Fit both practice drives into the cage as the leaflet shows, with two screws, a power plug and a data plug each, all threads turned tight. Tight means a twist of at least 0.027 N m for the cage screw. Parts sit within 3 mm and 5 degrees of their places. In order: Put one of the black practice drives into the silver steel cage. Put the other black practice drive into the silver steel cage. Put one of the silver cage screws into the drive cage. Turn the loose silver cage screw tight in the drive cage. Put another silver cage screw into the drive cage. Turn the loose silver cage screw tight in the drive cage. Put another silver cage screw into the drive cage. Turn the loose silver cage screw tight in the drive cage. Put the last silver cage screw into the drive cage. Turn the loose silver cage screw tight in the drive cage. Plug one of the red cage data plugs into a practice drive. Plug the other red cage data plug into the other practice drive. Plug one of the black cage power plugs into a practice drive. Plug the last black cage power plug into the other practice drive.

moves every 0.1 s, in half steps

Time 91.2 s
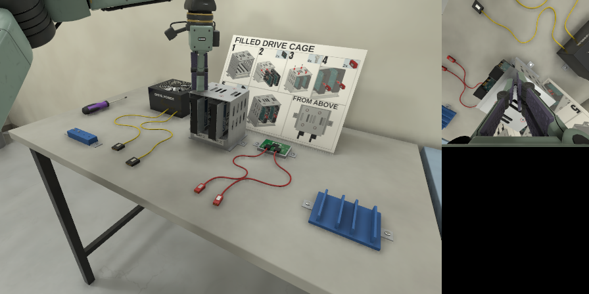C531 R491553418500600500482500598005e417510369

hold
hold
hold
R500502500
R500504500
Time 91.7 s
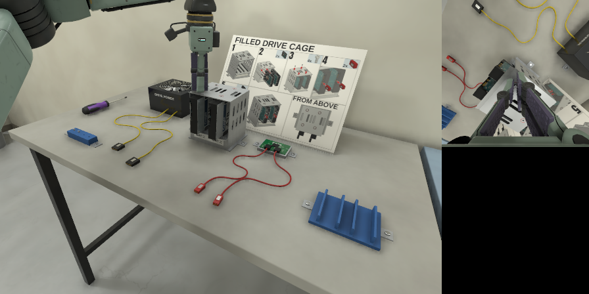C531 R491553418500600500482500598005e417510369

R500504500
R500504500
hold
hold
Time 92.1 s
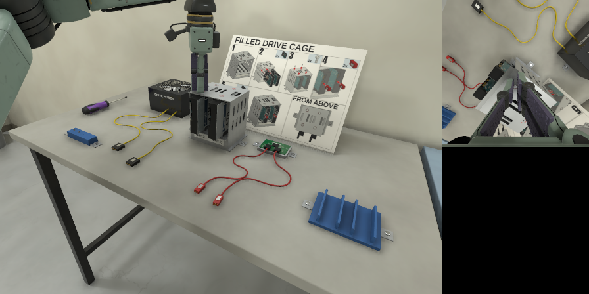C531 R491554418500600500482500598005e417511369

R500504500500500500506
hold
hold
hold
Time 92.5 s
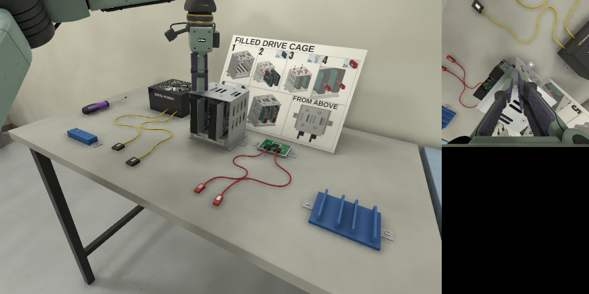C531 R491553418500600500482500598011e417511369

R499506502
hold
hold
R499506502500500500495
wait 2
